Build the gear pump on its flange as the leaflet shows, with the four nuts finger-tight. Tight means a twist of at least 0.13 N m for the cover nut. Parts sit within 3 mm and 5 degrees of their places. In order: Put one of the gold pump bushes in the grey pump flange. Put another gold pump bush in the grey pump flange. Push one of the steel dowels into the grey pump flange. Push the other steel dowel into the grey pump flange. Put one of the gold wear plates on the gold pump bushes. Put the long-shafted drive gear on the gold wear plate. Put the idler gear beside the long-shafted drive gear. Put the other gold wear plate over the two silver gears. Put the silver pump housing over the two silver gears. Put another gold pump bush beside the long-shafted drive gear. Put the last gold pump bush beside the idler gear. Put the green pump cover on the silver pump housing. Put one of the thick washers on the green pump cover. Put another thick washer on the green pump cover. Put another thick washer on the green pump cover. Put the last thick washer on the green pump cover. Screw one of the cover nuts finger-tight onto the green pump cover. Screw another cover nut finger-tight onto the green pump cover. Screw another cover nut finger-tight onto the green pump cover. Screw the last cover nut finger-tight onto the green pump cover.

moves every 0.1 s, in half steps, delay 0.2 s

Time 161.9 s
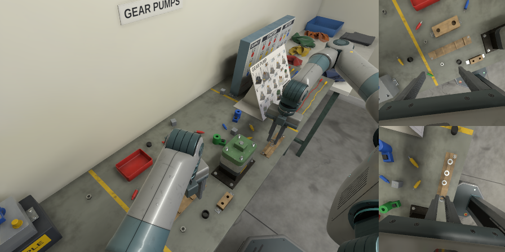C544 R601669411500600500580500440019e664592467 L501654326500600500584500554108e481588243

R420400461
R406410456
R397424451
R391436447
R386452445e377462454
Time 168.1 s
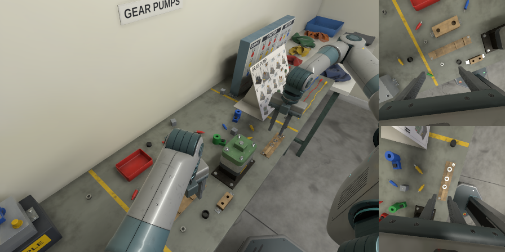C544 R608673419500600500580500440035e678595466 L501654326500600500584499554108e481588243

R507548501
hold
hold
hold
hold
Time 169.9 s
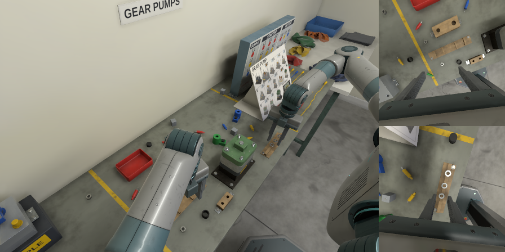C544 R609686420500600500580500440035e679602466 L501654326500600500584499554108e481588243

R502526499
R501516497
hold
hold
R502498499
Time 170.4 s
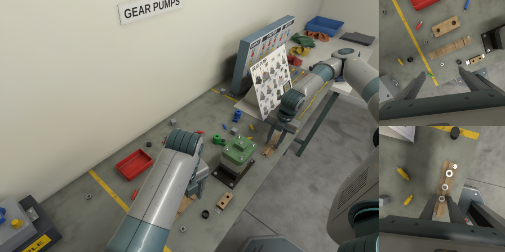C544 R609691420500600500580500440035e678604466 L501654326500600500584500554108e481588243

hold
hold
R502498499500500500464
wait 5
R502478499
R501452497
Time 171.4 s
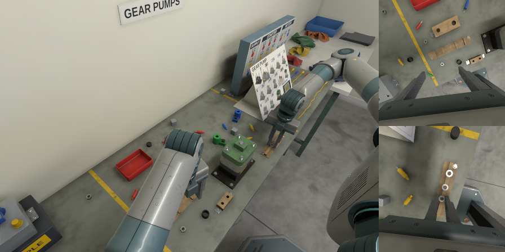C544 R609691420500600500580500440019e678604466 L501654326500600500584499554108e481588243

R499422498
R495400494
R486386484e478434501
R471380472e455428503
R454384458e423424501
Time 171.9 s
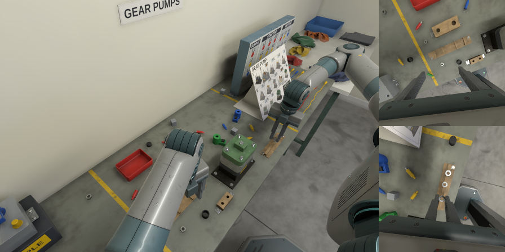C544 R608675419500600500580500440019e678596466 L501654326500600500584500554108e481588243

R439394445
R425408434
R416422425
R410438416e356444475
R406450414e352448463
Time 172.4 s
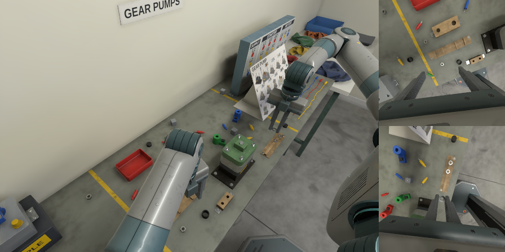C544 R593651406501600500580500440019e656581465 L501654326500600500584500554108e481588243

R403462411e353460456
R400472410e360468451
R400484410e363478443
R400494410e369486438
R404512415
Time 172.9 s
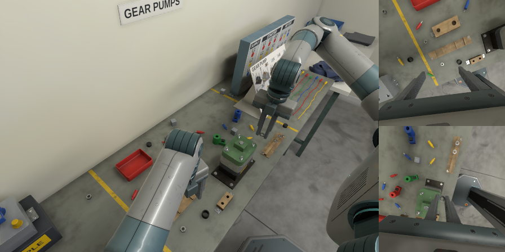C544 R571645387501600500580499440019e624571455 L501654326500600500584500554108e481588243

R415530423
R442548448
R473554475
R495542494
hold
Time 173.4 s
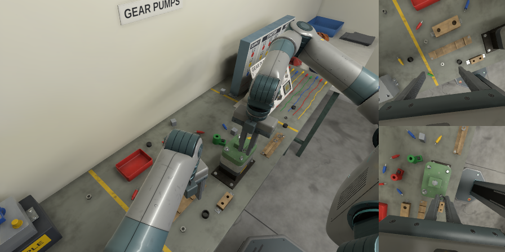C544 R556652374501600500580499440019e603574444 L501654325501600500584499554108e481588243

hold
hold
hold
hold
hold
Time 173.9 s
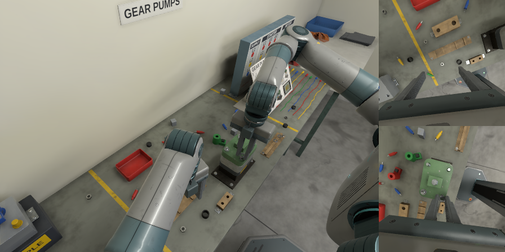C544 R556654374500600500580500440019e603576444 L501654326500600500584499554108e481588243

R505498502
R505498502
hold
hold
R504500500
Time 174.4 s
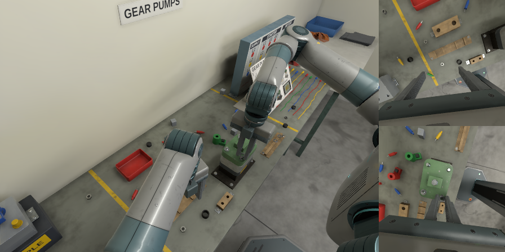C544 R557654374500600500580500440019e603576445 L501654326500600500584499554108e481588243

R504502500
R504504500
R503508501
R503510501
R502510499
R502510499
R502510499
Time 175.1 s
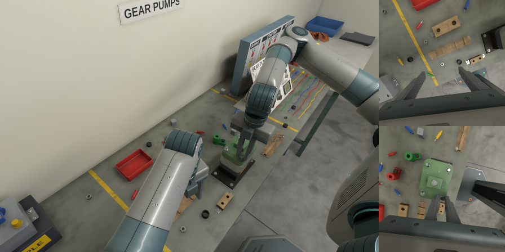C544 R557656375500600500580500440019e603578445 L501654326500600500584499554108e481588243

R503510501
R504510500
R504510500
hold
hold
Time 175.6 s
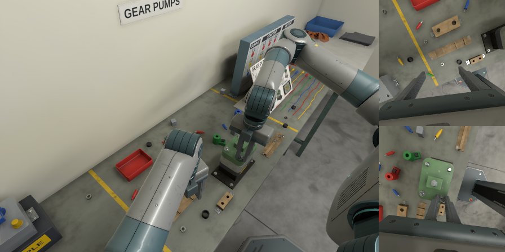C544 R557659375500600500580500440019e602579445 L501654326500600500584499554108e481588243

hold
hold
R502500499500500500510
hold
hold
hold
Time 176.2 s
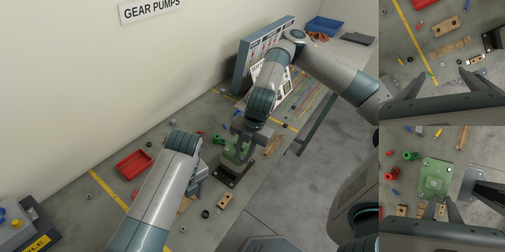C544 R557659374500600500580500440029e602580445 L501654326500600500584499554108e481588243

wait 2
R503480501500500500507
R503458501
R506430504e518450500
R516416510e529444504
R542424533
R569446558
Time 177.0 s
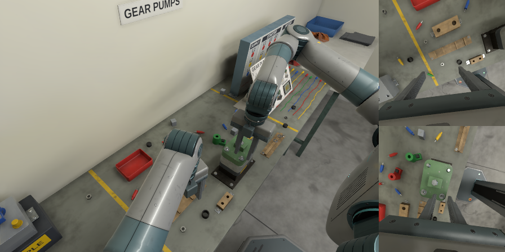C544 R558648376500600500580500440036e605573445 L501654326501600500584499554108e481588243

R589474577
R600496586
R600514586e628520561
R599524584
R598532582
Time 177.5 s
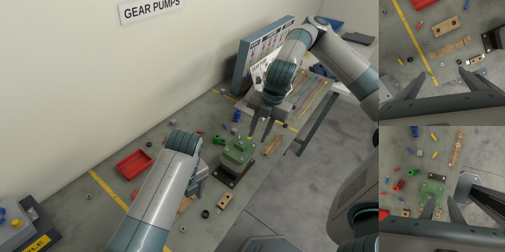C544 R577645392500600500580500440036e628572457 L501654326500600500584499554108e481588243

R597538580
R596546581
R593550580e639550523
R591558576e639552514
R588562574e637550504
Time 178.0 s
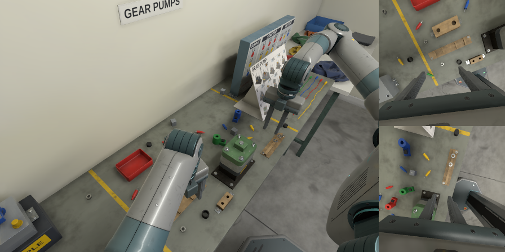C544 R595653408500600500580500440036e658581465 L501654326501600500584499554108e481588243

R583572569
R577580565
R567590557
R554598545
R535588528
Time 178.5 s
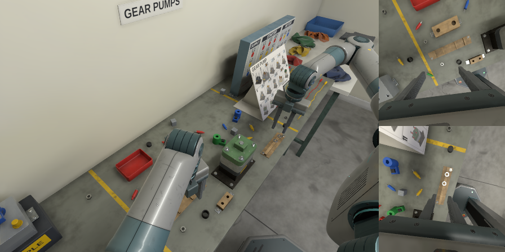C544 R612669423500600499580500440036e686594464 L501654326500600500584499554108e481588243

R519572513
R506542504
hold
hold
hold
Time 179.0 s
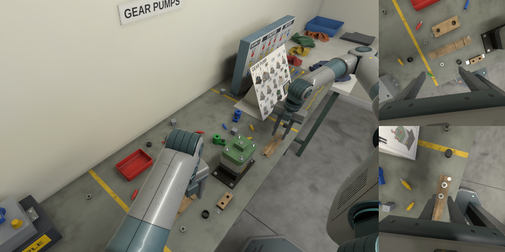C544 R617683427500600500580500440036e692601463 L501654326500600500584499554108e481588243

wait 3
R499498498
hold
hold
R501498497
hold
hold
R501506497
R499516498e495502503
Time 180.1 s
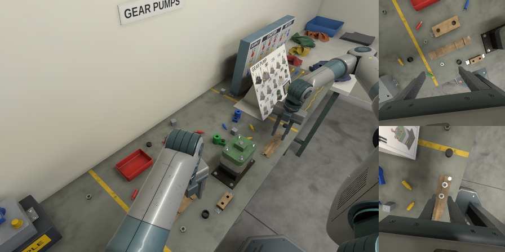C544 R616683427500600500580500440036e692601463 L501654326500600500584500554108e481588243

R499528498e493506503
R499534498
R501534497
R501524497
R502514499
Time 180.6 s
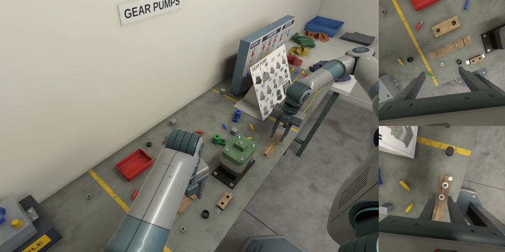C544 R616688427500600500580500440036e690603464 L501654326500600500584500554108e481588243

hold
hold
hold
R501498497500500500464
hold
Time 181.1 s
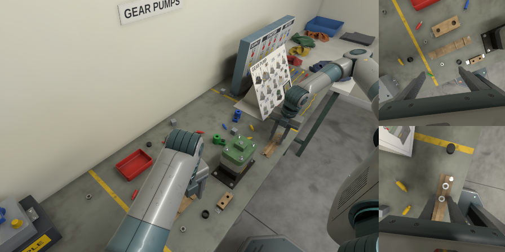C544 R616691427500600500580500440036e690604464 L501654326500600500584500554108e481588243

hold
hold
R502500499
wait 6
R502480499
R500456500
R491426495
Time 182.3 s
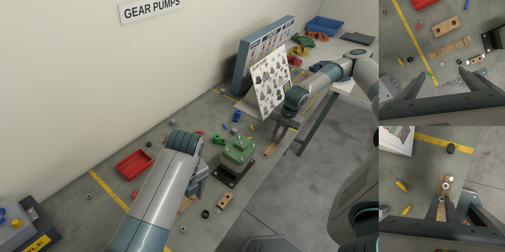C544 R616690427500600500580500440019e690604463 L501654326500600500584500554108e481588243

R479408488
R453402476500500500500e437450512
R429404467e406446516
R411410460e381444514
R404416457e373444507
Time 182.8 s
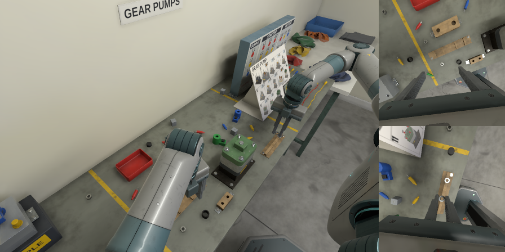C544 R609672424500600500580500440019e682595465 L501654326500600500584500554108e481588243

R401418454
R398422453
R396426452
R395432450
R390438450e373452469
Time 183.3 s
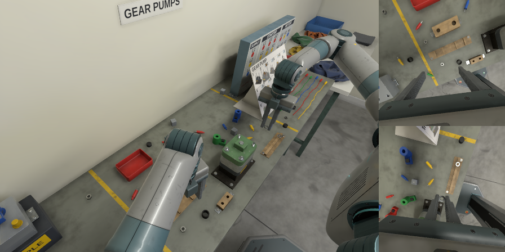C544 R587655415501600500580500440019e655583465 L501654326500600500584500554108e481588243

R389450448
R395480450
R407512458
R440540471
R472550487
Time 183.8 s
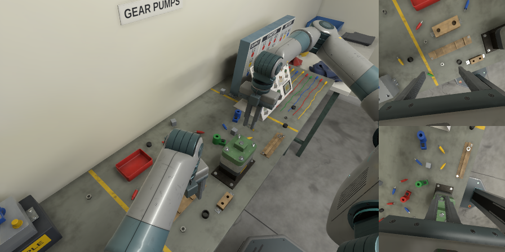C544 R564647404501600500580499440019e629577458 L501654326500600500584500554108e481588243

R494540496
hold
hold
hold
hold
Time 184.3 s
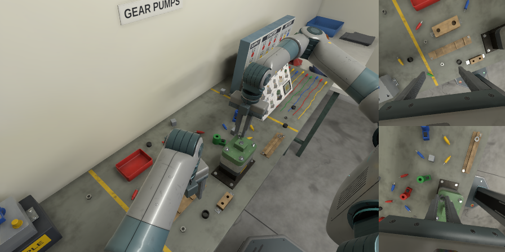C544 R560654402500600500580500440019e624581457 L501654326500600500584499554108e481588243

R503500501
R503504501
R504506500
R504508500
R504510498
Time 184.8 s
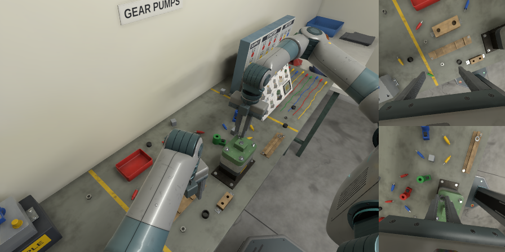C544 R560655402500600500580500440019e624582457 L501654326500600500584499554108e481588243

R502510499
R502510499
R502512499
R502510499
R502510499
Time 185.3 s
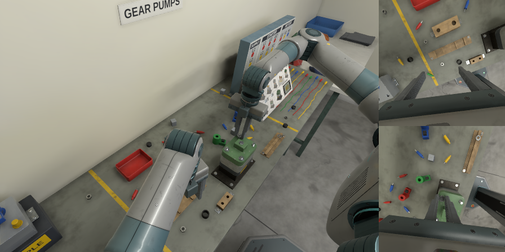C544 R560658402500600500580500440019e624583458 L501654326500600500584499554108e481588243

R502508499
hold
hold
R504500498500500500510
hold
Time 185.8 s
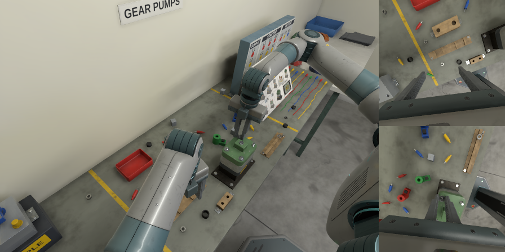C544 R560659402500600500580500440019e624584458 L501654326500600500584499554108e481588243

hold
hold
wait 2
R503482501500500500506
R503460501e506474499
R505432502e509456496
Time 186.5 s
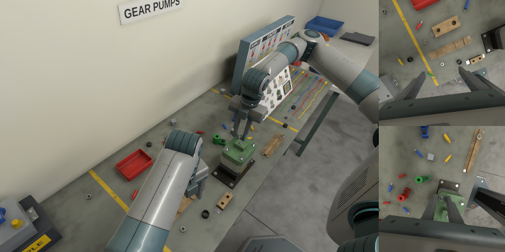C544 R560658402500600500580500440035e624584458 L501654326500600500584499554108e481588243

R516418506
R548436522
R580466539
R604502553
R612524555
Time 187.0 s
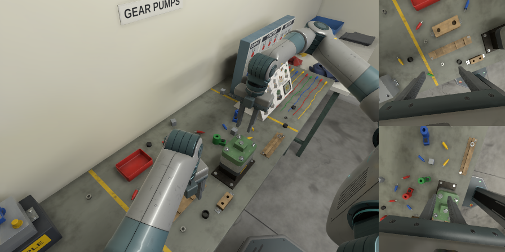C544 R566646405500600500580500440035e632576459 L501654325501600500584499554108e481588243

R612540555e625536532
R609548553e624538523
R606554552e625540516
R605558550e626544509
R603562549
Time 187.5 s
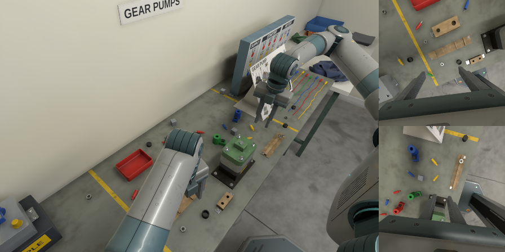C544 R589654418500600500580500440035e659583466 L501654326500600500584499554108e481588243

R603564549
R600568548
R597570547
R593574542
R585574540
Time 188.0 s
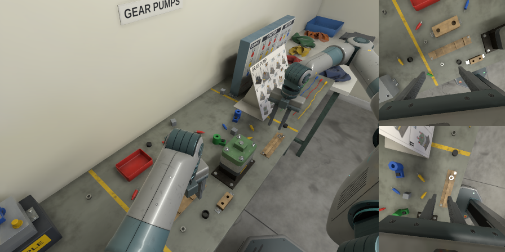C544 R611669428500600500580500440035e688594464 L501654326500600500584499554108e481588243

R562568528
R537558518e539516488
R517538508
hold
hold
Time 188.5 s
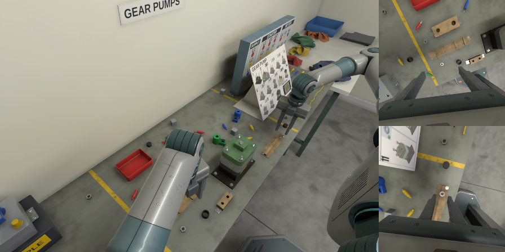C544 R623683434500600500580500440035e703600460 L501654326500600500584500554108e481588243

hold
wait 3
R499496498
hold
hold
hold
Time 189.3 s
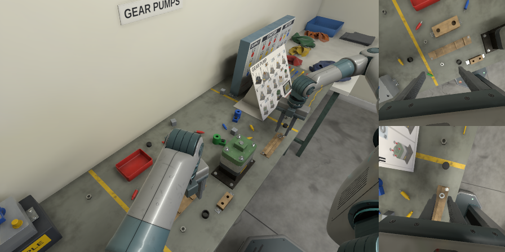C544 R623683435500600500580500440035e703600460 L501654326500600500584500554108e481588243

R501506497
R502514499
R504526498
R504532498
R504532498
R502526499
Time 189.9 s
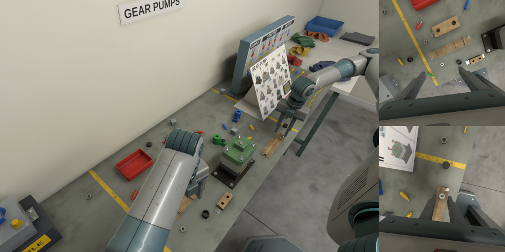C544 R623686435500600500580500440035e702602460 L501654326500600500584500554108e481588243

R502516499
hold
hold
hold
R501498497500500500464
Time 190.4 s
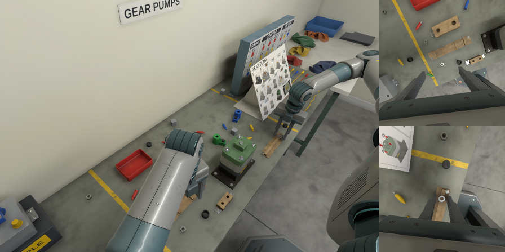C544 R624691435500600500580500440035e702603460 L501654326500600500584500554108e481588243

hold
hold
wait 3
R502476499
R499450498
R490422489
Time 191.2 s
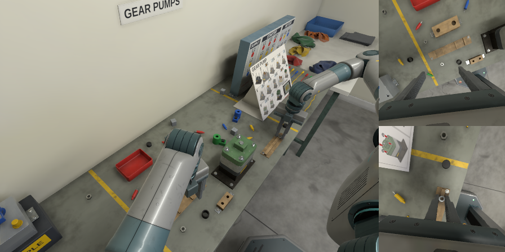C544 R624691434500600500580500440019e702603460 L501654326500600500584500554108e481588243

R476408478
R454402460500500500500e434460520
R433404443e398452528
R418410430e375444530
R413416424
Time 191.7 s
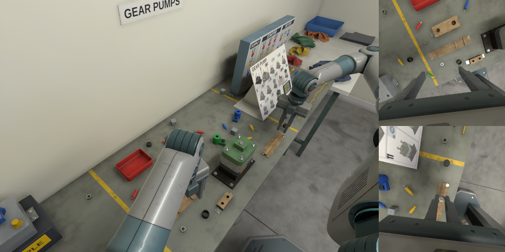C544 R618674430500600500580500440019e694596463 L501654326500600500584500554108e481588243

R410422421
R409424419
R408428417
R405434416e351442484
R402440414e350442473
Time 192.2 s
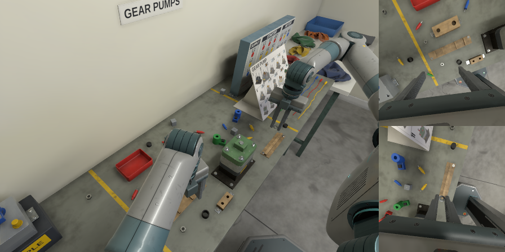C544 R599656414500600501580500440019e662583466 L501654326500600500584500554108e481588243

R400450414e356450466
R405478416e363472463
R416510425e376496461
R443538449
R473552475
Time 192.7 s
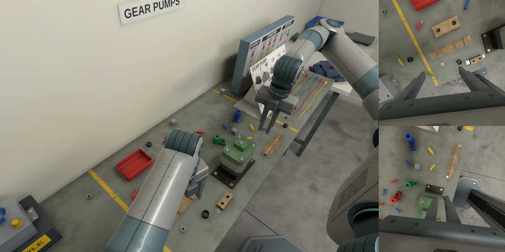C544 R577646396501600500580500440019e631574458 L501654326500600500584500554108e481588243

R494542492
hold
R504506500
hold
hold
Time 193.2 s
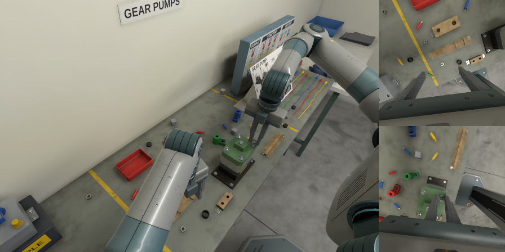C544 R572654391500600500580500440019e625579457 L501654326500600500584500554108e481588243

hold
hold
hold
R505498502
hold
hold
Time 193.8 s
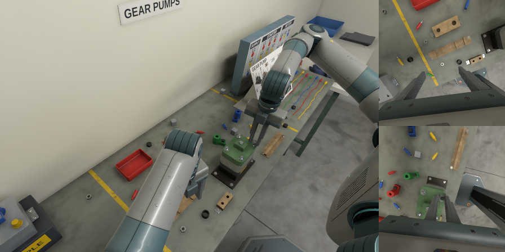C544 R572654391500600500580500440019e625579457 L501654326500600500584499554108e481588243

hold
R503500501
R503502501
R503504501
R502508499
R502510499
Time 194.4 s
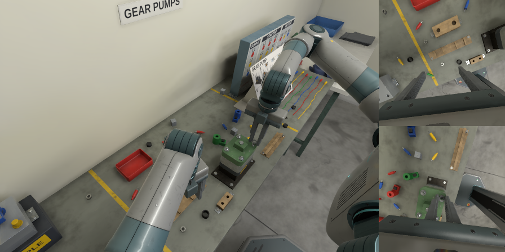C544 R572655392500600500580500440019e625579457 L501654326500600500584499554108e481588243

R502510499
R503510501
R504510500
R504512500
R504512498
